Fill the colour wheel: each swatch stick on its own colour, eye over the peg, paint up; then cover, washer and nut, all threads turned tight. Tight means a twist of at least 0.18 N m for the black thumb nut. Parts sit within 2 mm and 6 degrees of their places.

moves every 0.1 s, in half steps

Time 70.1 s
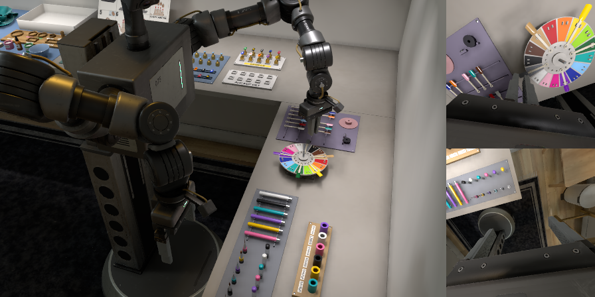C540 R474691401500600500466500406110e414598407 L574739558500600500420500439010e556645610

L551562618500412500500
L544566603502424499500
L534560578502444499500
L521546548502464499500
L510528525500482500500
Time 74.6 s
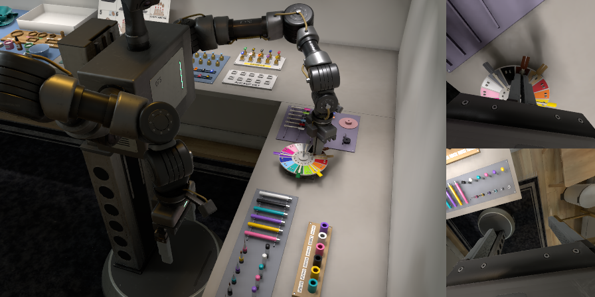C540 R474691401500600500466500406110e414598407 L575748540500600500545501411004e559655592

hold
hold
L500502500499500498510
L500502500499500498506
hold
hold
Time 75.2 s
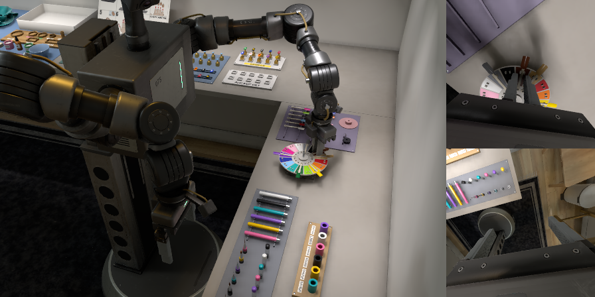C540 R474691401500600500466500406110e414598407 L575749540500600500545500411010e559655593

hold
hold
L500500500
L500490503
L498480507500502500500
L493474526500512500500
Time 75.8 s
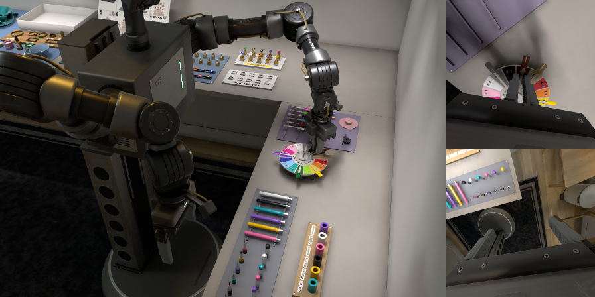C540 R474691401500600500466500406110e414598407 L575746540500600500544500410010e559654594

L485478551500524500500
L473484591500540500500
L466492620501554502500
L459508641501562502500
L459526644500564500500e469498633
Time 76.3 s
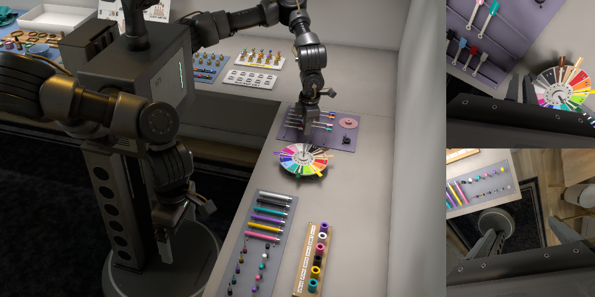C540 R474691401500600500466500406110e414598407 L568744565500600500506500400010e556650616

L460544638500562500500
L463552623501556502500
L472550592501542502500
L482540558500528500500
L491522528500514500500
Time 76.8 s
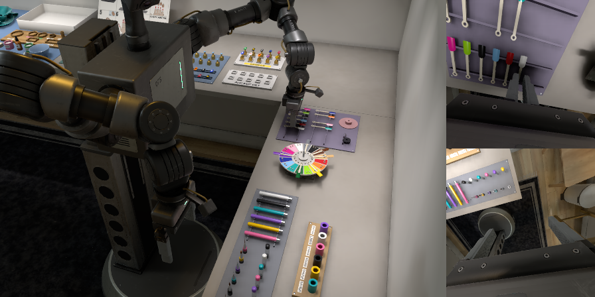C540 R474691401500600500466500406110e414598407 L561754589500600500469500405010e548655639

hold
L500502500
hold
hold
L500508500
L500512500
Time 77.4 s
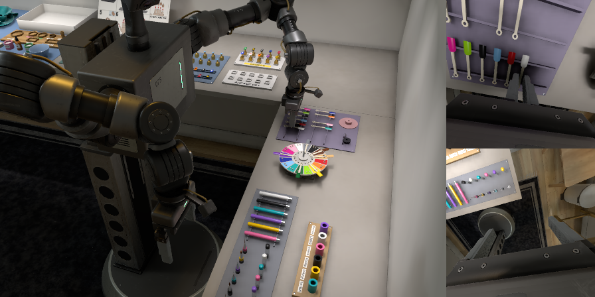C540 R474691401500600500466500406110e414598407 L560755589500600500469500405010e548656640

L499516498
L502516499
L500512500
hold
hold
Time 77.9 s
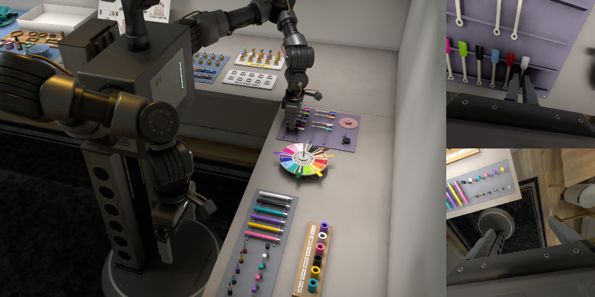C540 R474691401500600500466500406110e414598407 L560757589500600500469500405010e548658640

hold
L500502500500500500497
hold
L500502500500500500497
L500502500500500500497
L500502500500500500497
hold
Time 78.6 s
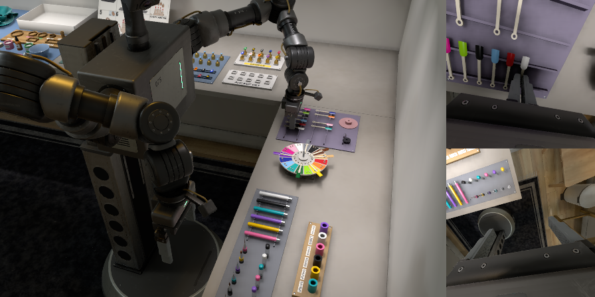C540 R474691401500600500466500406110e414598407 L560757589500600500469500405004e548658640

L500498500
L500478500
L500456497500496500500
L500446490500484500500
L500446477500470500500e502458483
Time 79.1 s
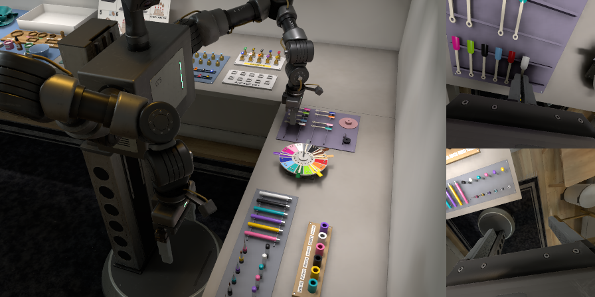C540 R474691401500600500466500406110e414598407 L561750588500600500473500404004e548654641

L500454459500444500500
L502464442501422502500
L501476425501400502500
L502486416500388500500e527488425
L501496412500382500500e527496422
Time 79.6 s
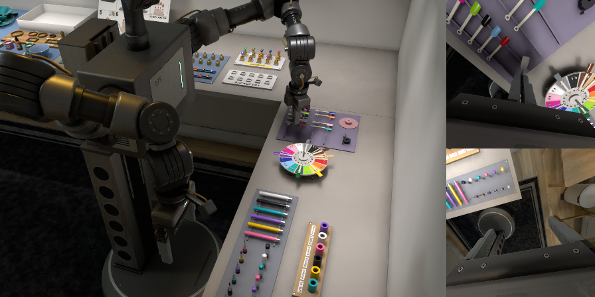C540 R474691401500600500466500406110e414598407 L561742574500600501538501408004e552649628

L501504412499380498500e524502419
L502512413498382501500e522514418
L501520415497384500500e518518424
L501522425500396500500
L501520438500412500500
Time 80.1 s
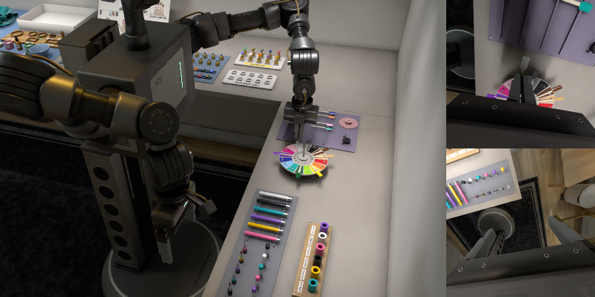C540 R474691401500600500466500406110e414598407 L561744553500600500598500478004e558652609

L500516459500440500500e505508455
L501510476499464498500e501496476
L500506490e500490490
L500504497
L500502500500500500500
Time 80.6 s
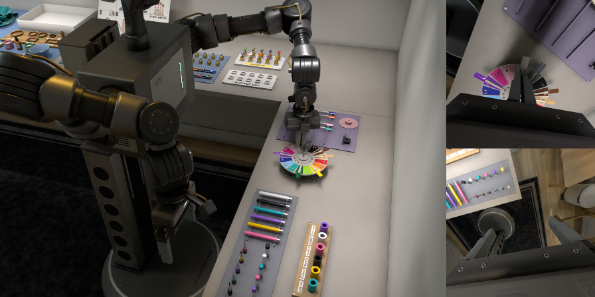C540 R474691401500600500466500406110e414598407 L562746547500600500600500508004e559653603

hold
hold
L500506500
L500510503
L500514503
L501516502
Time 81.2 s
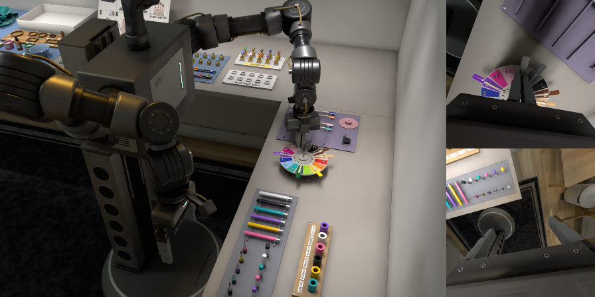C540 R474691401500600500466500406110e414598407 L562748548500600500600500508004e559654603

L500512500
hold
hold
L500502500500500500510
L500502500500500500506
hold
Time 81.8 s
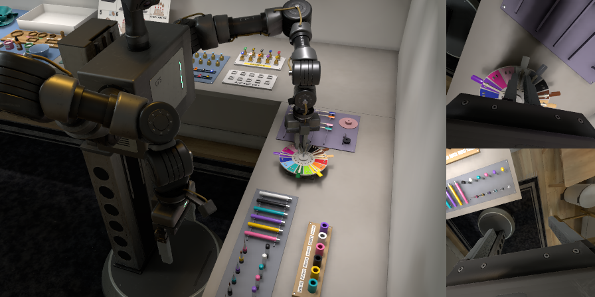C540 R474691401500600500466500406110e414598407 L562749547500600500600500508011e559655602

hold
L500500500
L500490500
L502480506500496500500
L513476523500482500500
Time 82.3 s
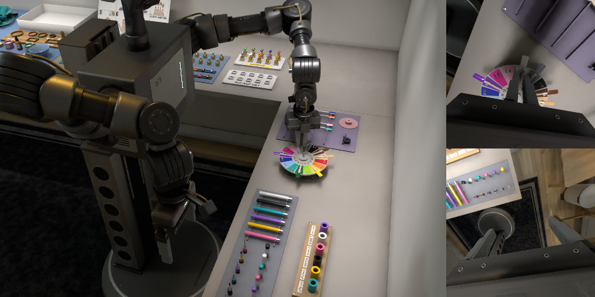C540 R474691401500600500466500406110e414598407 L562746548500600500600500509010e559654603

L527478543500464500500
L545484572500438500500e490486570
L559492596500420500500e484480579
L570508613500406500500e481488588
L573524616500402500500e481510582
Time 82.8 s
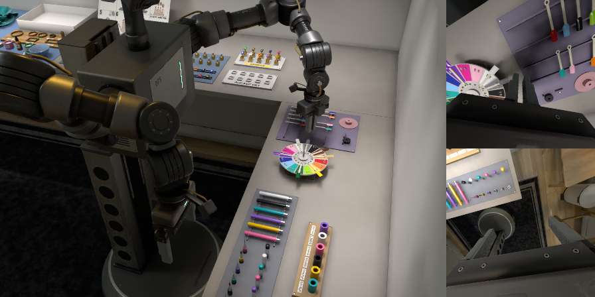C540 R474691401500600500466500406110e414598407 L575744568500600500577500564010e556651618

L571544610500406500500e484530569
L564554602500414500500e485534558
L547550575500438500500e490532539
L530538547500460500500e495524519
L514522520502482499500
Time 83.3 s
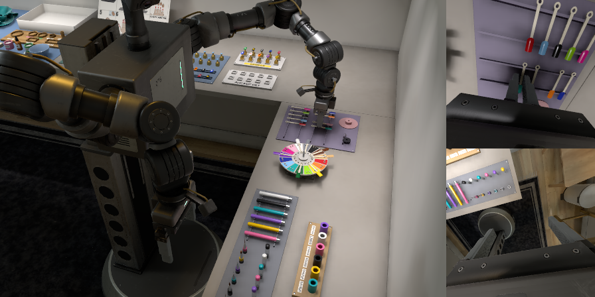C540 R474691401500600500466500406110e414598407 L586754587499600500532501595010e553658630

L505510506
hold
hold
hold
L498506501
L497512500
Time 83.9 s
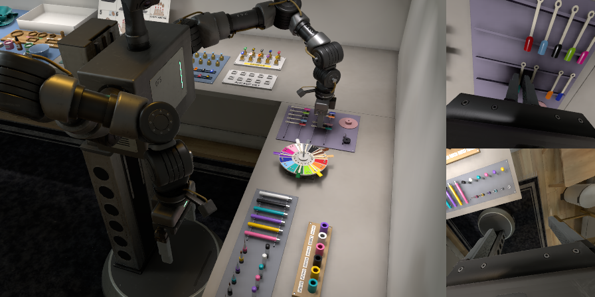C540 R474691401500600500466500406110e414598407 L587755588500600500531500595010e553659630

L497516500
L500516500
L502512499
hold
L500502500
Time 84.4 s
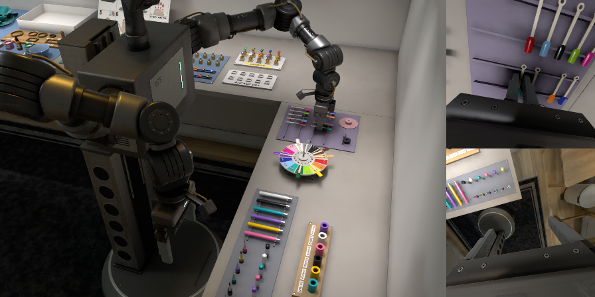C540 R474691401500600500466500406110e414598407 L586757588500600500531500595010e553661630

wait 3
L500502500500500500497
hold
L500502500500500500497
L500502500500500500497
hold
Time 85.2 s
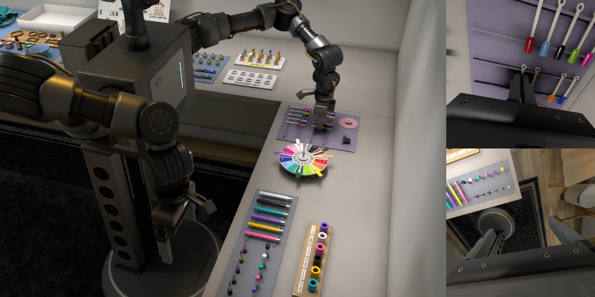C540 R474691401500600500466500406110e414598407 L586757588500600500531500595004e553661630

hold
L500494500
L500446500
L499394496500502500500
L491366482500514500500e487410503
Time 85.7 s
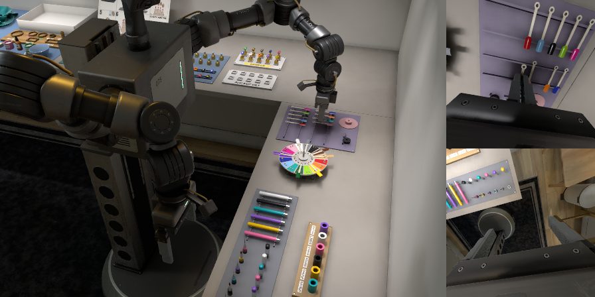C540 R474691401500600500466500406110e414598407 L586744587500600500532500595004e552656632

L480370465500530500500e486396489
L466388435500556500500e492406465
L453406407501580502500e495408440
L440436384501600502500e499418416
L433462372501610502500e503436402
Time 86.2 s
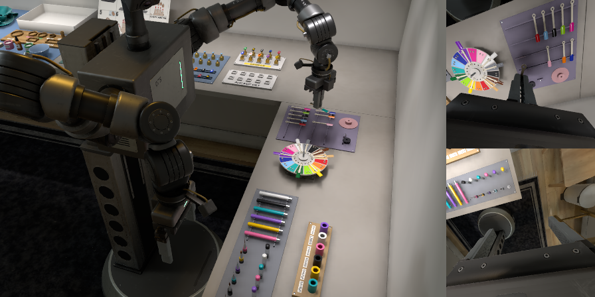C540 R474691401500600500466500406110e414598407 L576721567500600500580500560004e551634622

L429498364500618500500
L429530362498620501500
L429566364498618501500
L432586368498614501500
L439596383500602500500
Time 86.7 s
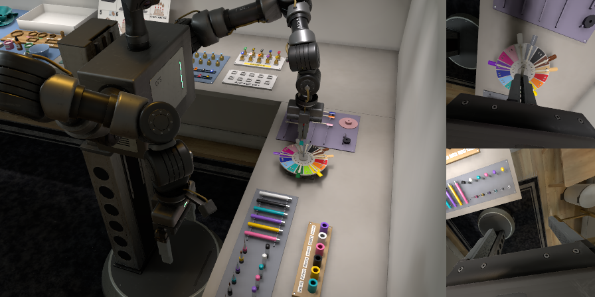C540 R474691401500600500466500406110e414598407 L560732535500600500594500467004e555635593

L449594402500584500500
L467578434497558500500
L481556461497534500500
L493530485497514500500
hold
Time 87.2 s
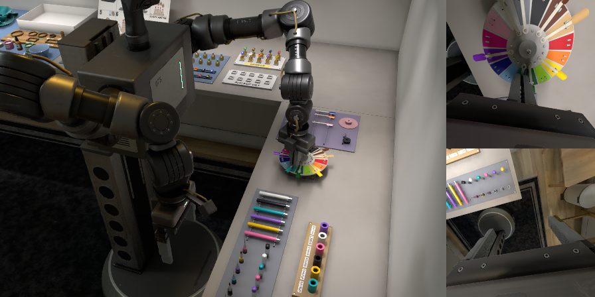C540 R474691401500600500466500406110e414598407 L553746522500600500576500435004e555645575

L501504502500500500500
L500502500
hold
L500504500
L500508503e497492497
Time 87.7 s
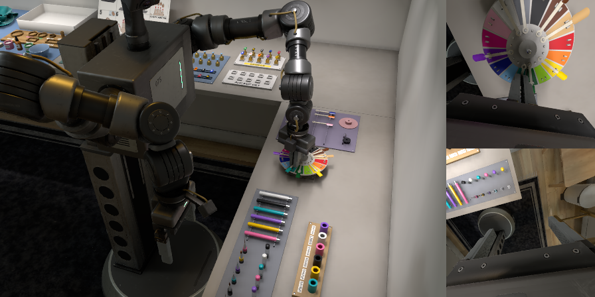C540 R474691401500600500466500406110e414598407 L553747522500600500576500435004e555646575

L500512503e499496498
L501514502
L500512500
L501508502
hold
hold
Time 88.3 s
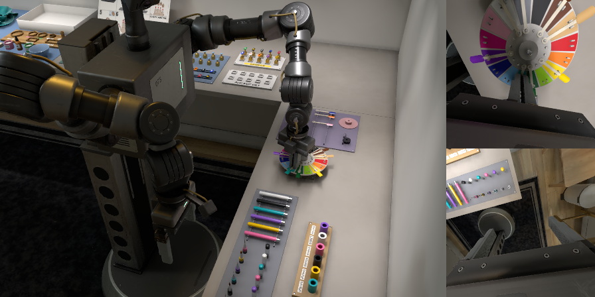C540 R474691401500600500466500406110e414598407 L553749522500600500576500435004e555646574

hold
L500502500
L500502500500500500510
L500502500500500500506
hold
hold
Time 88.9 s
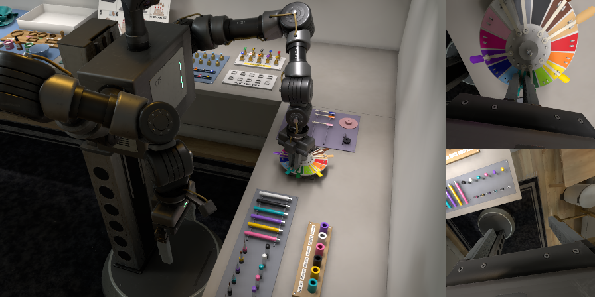C540 R474691401500600500466500406110e414598407 L553749522500600500576500435010e555646574

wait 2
L500498500
L500488503
L502482512500506500500
L504480527500514500500
L507482556500526500500
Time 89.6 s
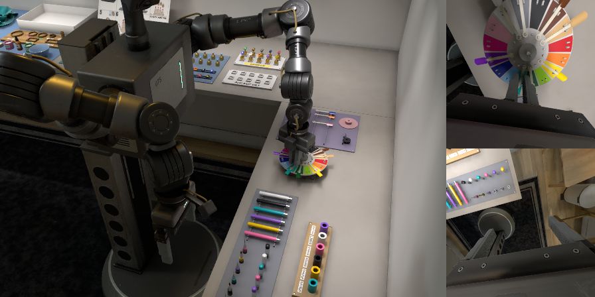C540 R474691400500600500466500406110e414598407 L554746524500600500573500432010e555644577

L512486588500540500500
L517490620500554500500
L518494640500564500500e503486634
L519500651500570500500e497502652
L519510654500572500500e488524661
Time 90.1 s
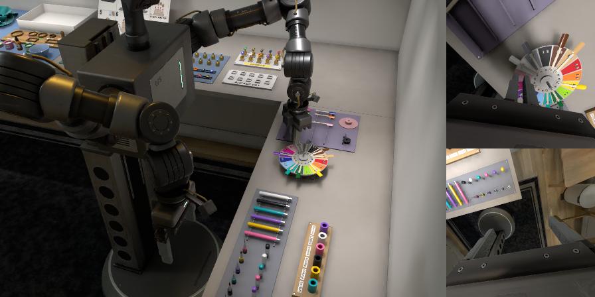C540 R474691401500600500466500406110e414598407 L557743553500600500537500407010e556641604

L521524653500572500500e478544661
L521536653500570500500e467548653
L519542641502566499500e460554638
L517544623502558499500e458550614
L512540591503544500500
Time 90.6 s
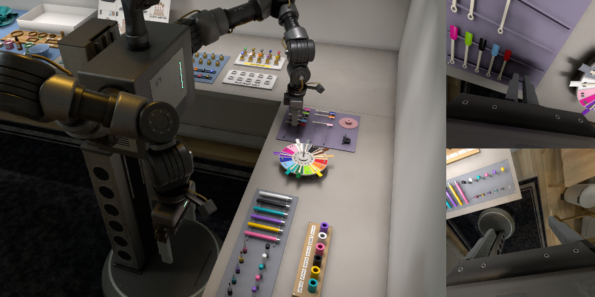C540 R474691401500600500466500406110e414598407 L562750587500600499482499402010e548653639

L509532559503530500500
L504520530500516500500
hold
hold
hold
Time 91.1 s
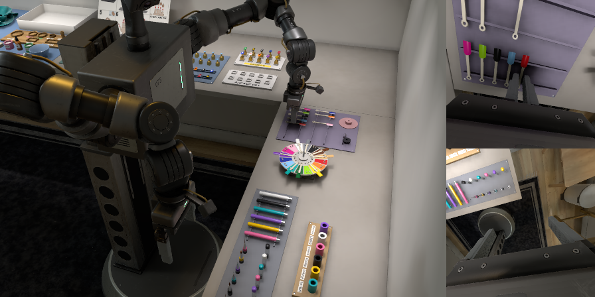C540 R474691401500600500466500406110e414598407 L563755596500600500469500405010e545656646

L500506500
L499512498
L499516498
L499516498
L500512500
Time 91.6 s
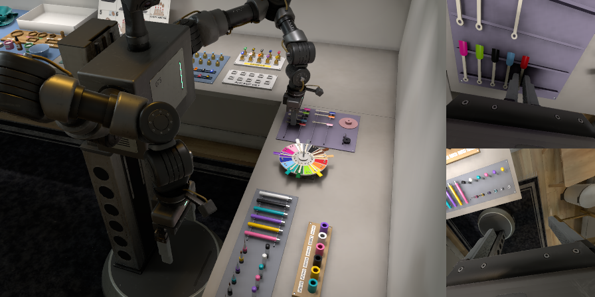C540 R474691401500600500466500406110e414598407 L562757595500600500469500405010e545657645

hold
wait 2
L500502500500500500496
hold
hold
L500502500500500500497
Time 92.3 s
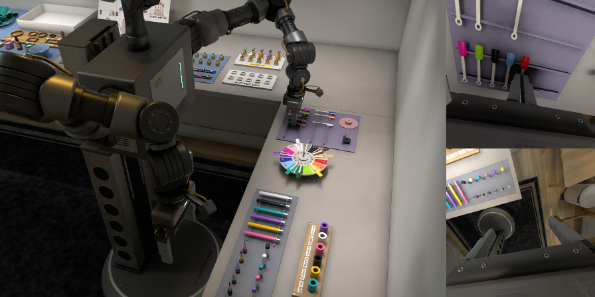C540 R474691401500600500466500406110e414598407 L562757595500600500469500405005e546658645

hold
hold
L500488500
L500464500
L501444492
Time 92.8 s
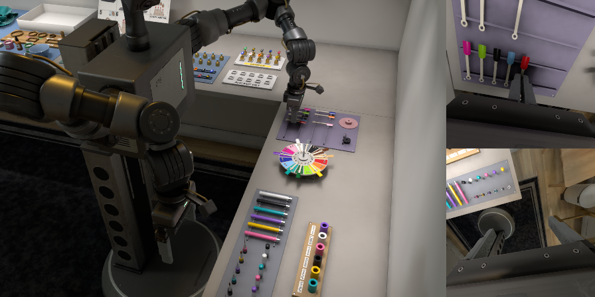C540 R474691401500600500466500406110e414598407 L563753595500600499469499405004e545656646

L504440476
L510446448
L516456418
L522468390
L525478372
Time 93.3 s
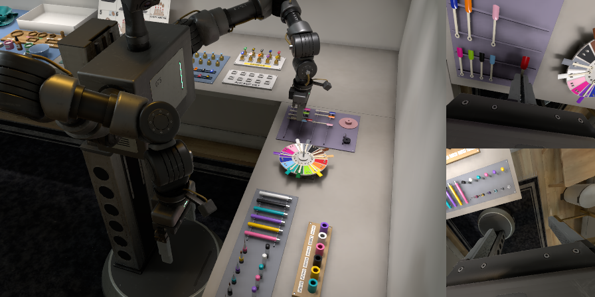C540 R474691401500600500466500406110e414598407 L566741578500600500469500405004e550649634

L528490359
L528502359
L528512357
L526520361
L525522372e507510368
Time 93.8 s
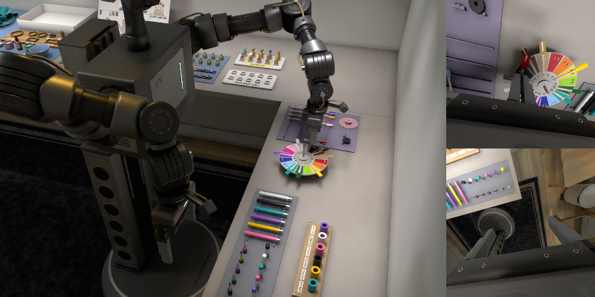C540 R474691401500600500466500406110e414598407 L573743544499600500469500405004e558650601

L522524390
L517520417
L510518448
L508510475
L504506492
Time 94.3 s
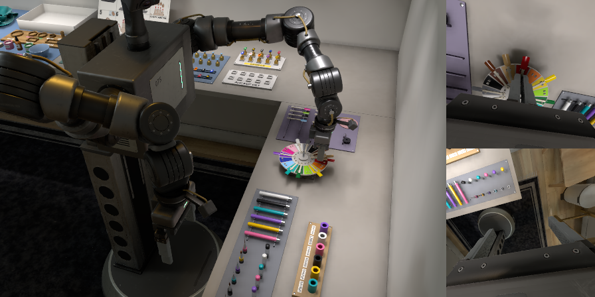C540 R474691401500600500466500406110e414598407 L576746529500600500469500405004e558653582

hold
hold
hold
L500506503
L500510503
L500516503
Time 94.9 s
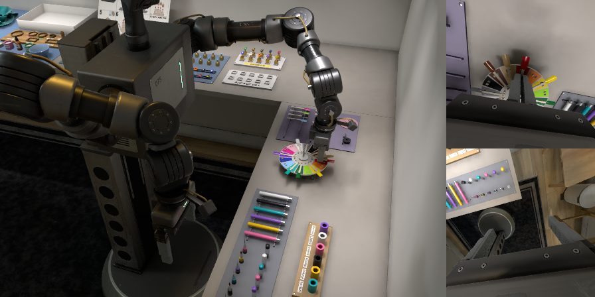C540 R474691401500600500466500406110e414598407 L576747529500600500469500405004e558654582

L500514500
L500510500
hold
hold
hold
L500502500500500500510
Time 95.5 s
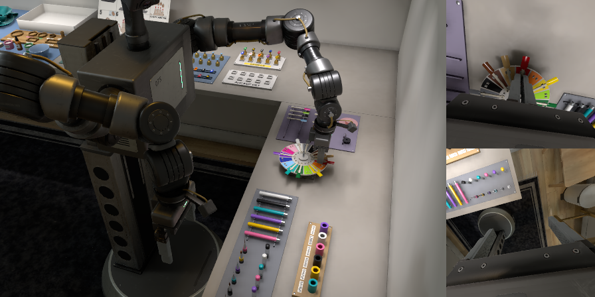C540 R474691401500600500466500406110e414598407 L576749529500600500469500405004e558655582

L500502500500500500506
hold
hold
L498498501
L500488503
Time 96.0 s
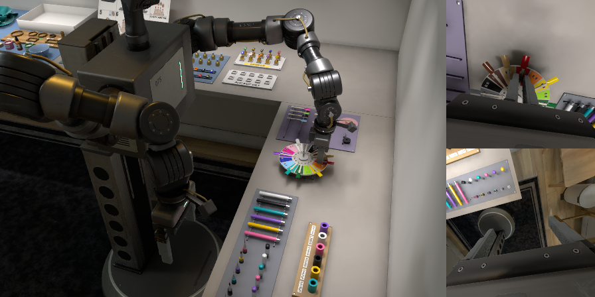C540 R474691401500600500466500406110e414598407 L576748529500600500469500405010e558655582

L502482509
L506480523
L509482549
L516486580
L523490608
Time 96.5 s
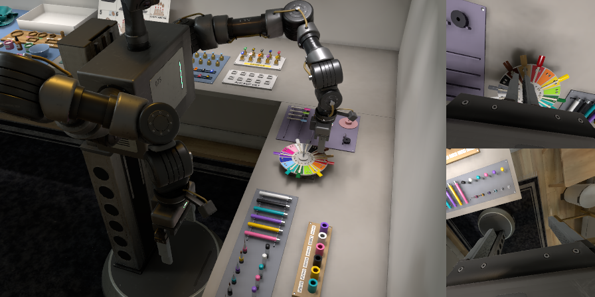C540 R474691400500600500466500406110e414598407 L578744540500600500469500405010e558651590

L525494626
L525500636e491486613
L527510638e485492609
L528522637
L527536635
